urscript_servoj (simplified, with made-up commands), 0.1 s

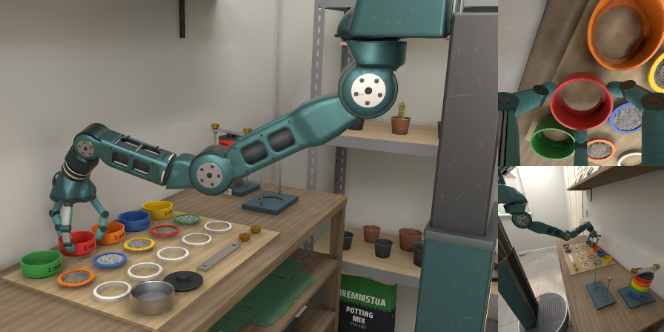R joints -19 53 55 -13 -70 -160, 675 179 50, 0 0 -100, -100 2 0, 75, tips 0 -45 152, 40 23 152, -40 23 152. Torso joints 637. Base. Camera -184 979 509, 45 -86 -25, -88 -47 2
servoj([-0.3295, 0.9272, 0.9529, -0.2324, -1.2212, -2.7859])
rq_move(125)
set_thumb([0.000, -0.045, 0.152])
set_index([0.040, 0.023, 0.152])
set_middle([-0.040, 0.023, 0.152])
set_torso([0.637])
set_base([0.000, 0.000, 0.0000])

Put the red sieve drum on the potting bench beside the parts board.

servoj([-0.3088, 0.9141, 1.0897, -0.2272, -1.3428, -2.8100])
rq_move(150)
set_thumb([0.000, -0.033, 0.150])
set_index([0.024, 0.014, 0.149])
set_middle([-0.023, 0.012, 0.148])
